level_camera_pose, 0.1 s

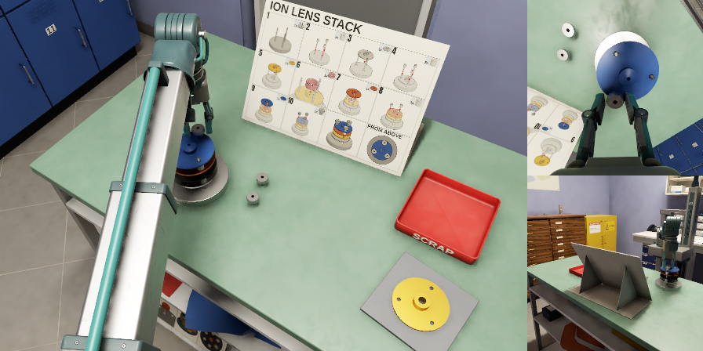R -160 701 692, 0 100 0, -99 0 -13, 34. Camera 845, -2 78 62, 100 3 0
R460675423500600500401500487034

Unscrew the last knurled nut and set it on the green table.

R460675423500600500401500487021
